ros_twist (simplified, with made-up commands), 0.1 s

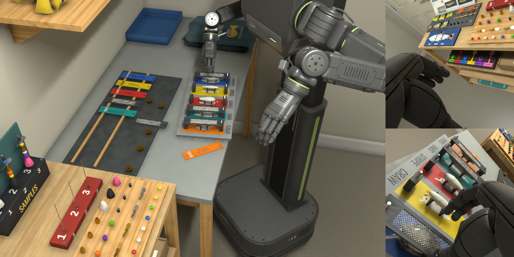R 129 -318 906, 2 2 -100, 61 79 2, 48, tips 12 9 105, 20 69 105, 5 70 105, -8 33 56, -18 33 49. L 379 391 1207, 0 0 -100, -99 -17 0, 81, tips 13 10 103, 18 -89 104, 3 -90 105, -11 -90 102, -24 -88 86. Base. Camera 958 1015 1963, -35 -65 -67, -87 49 -2

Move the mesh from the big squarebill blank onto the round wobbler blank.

right_twist: {linear: {x: 0.003, y: -0.003, z: -0.006}, angular: {x: 0.00, y: 0.00, z: 0.00}}
right_gripper: {position: 0.048}
right_thumb: {thumb_x: 0.000, thumb_y: 0.000, thumb_z: 0.000}
right_index: {index_x: 0.000, index_y: 0.000, index_z: 0.000}
right_middle: {middle_x: 0.000, middle_y: 0.000, middle_z: 0.000}
right_ring: {ring_x: 0.000, ring_y: 0.000, ring_z: 0.000}
right_little: {little_x: 0.000, little_y: 0.000, little_z: 0.000}
left_twist: {linear: {x: 0.004, y: -0.006, z: 0.000}, angular: {x: 0.00, y: 0.00, z: 0.00}}
left_gripper: {position: 0.081}
left_thumb: {thumb_x: 0.000, thumb_y: 0.000, thumb_z: 0.000}
left_index: {index_x: 0.000, index_y: 0.000, index_z: 0.000}
left_middle: {middle_x: 0.000, middle_y: 0.000, middle_z: 0.000}
left_ring: {ring_x: 0.000, ring_y: 0.000, ring_z: 0.000}
left_little: {little_x: 0.000, little_y: 0.000, little_z: 0.000}
cmd_vel: {linear: {x: 0.000, y: 0.000}, angular: {z: 0.00}}
